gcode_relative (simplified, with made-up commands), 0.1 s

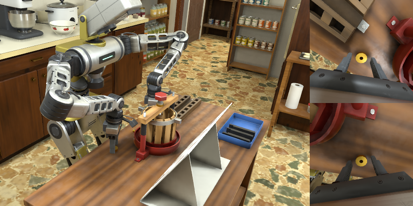R 274 -174 25, -1 0 -100, 41 -91 0, 57. L 285 146 26, 0 0 -100, 39 -92 0, 56. Base. Camera 891 -1066 764, -40 81 -44, 88 47 7

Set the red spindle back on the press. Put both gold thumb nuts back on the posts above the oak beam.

T1 G91 G1 X0.3 Y-0.2 Z-2.9 A0.0 B-0.4 C0.0 S41.7
T2 G91 G1 X-0.5 Y0.0 Z-3.5 A0.0 B0.0 C0.0 S41.6
